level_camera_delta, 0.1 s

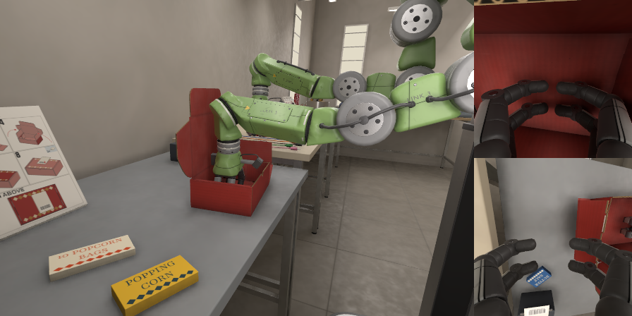R 77 171 963, -5 98 -16, -30 -17 -94, 43, tips 18 -30 130, 18 30 130, -18 30 130, -18 -30 130. L -14 303 691, 3 99 14, -30 14 -94, 9, tips 18 11 126, 18 -14 129, -18 -14 130, -18 11 127. Base. Camera 300, 1 25 97, 100 -2 0

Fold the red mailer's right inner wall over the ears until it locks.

R498502500501500500501t500500500i500500500m500499500r500500500 L504519498503500497504t500504504i500499501m500499501r500505503 B500500500
